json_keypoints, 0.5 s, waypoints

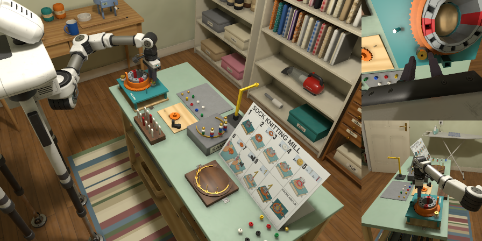R 719 69 124, 0 0 -100, -9 100 0, 29. Base. Camera 179 -1167 1083, 36 62 -69, 86 -50 0
{"arm": {"points": [718.9, 68.5, 244.4, 721.0, 44.2, 124.4, 716.8, 93.3, 124.5]}, "base": [0.0, 0.0, 0.000]}

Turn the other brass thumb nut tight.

{"arm": {"points": [719.5, 68.7, 246.3, 740.9, 57.1, 126.3, 697.7, 80.9, 126.4]}, "base": [0.1, 0.0, 0.000]}
